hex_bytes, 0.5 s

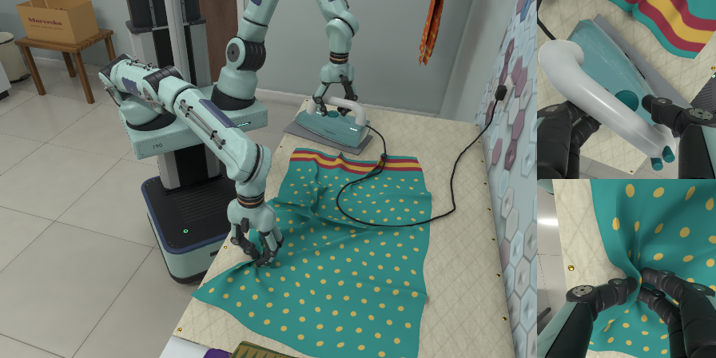R -41 763 668, 1 100 -1, 95 -1 -32, 0, tips 0 4 172, 15 28 177, -15 22 177. L 224 678 1251, 0 100 0, -97 0 -24, 43, tips 0 33 176, 15 -33 178, -15 -32 178. Camera 1492, 0 62 79, 100 1 0

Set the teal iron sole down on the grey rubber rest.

800800800800800800FF98008008008008008008008008007FD7EA7E380C80A7E3C818007E37F28008127F580081D7F3
